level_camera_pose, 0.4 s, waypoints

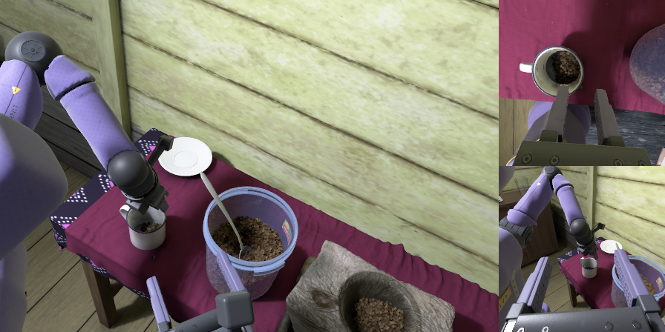R -7 417 221, -41 7 91, 91 -10 41, 68. L -98 696 528, 18 92 34, 88 0 -47, 27. Camera 864, 10 72 68, 99 -14 0
R498604305459507591591490541068 L476674382518592534588500453027

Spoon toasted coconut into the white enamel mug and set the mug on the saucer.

R498613305459507591591490541068 L475683382
